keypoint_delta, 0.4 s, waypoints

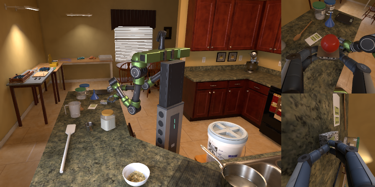R -389 908 2186, -87 50 3, -49 -87 2, 0, tips 0 -4 143, 12 7 146, -12 7 146. L -321 695 1999, -48 65 59, 77 0 64, 43, tips 0 30 144, 12 -30 146, -12 -30 146. Base. Camera 1859, 0 35 94, 100 -1 0

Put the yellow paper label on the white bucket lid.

R518452505501502501501502501t500521487i500477488m500478488 L500500500489500491512500510t500470489i500525493m500524493 B500500500
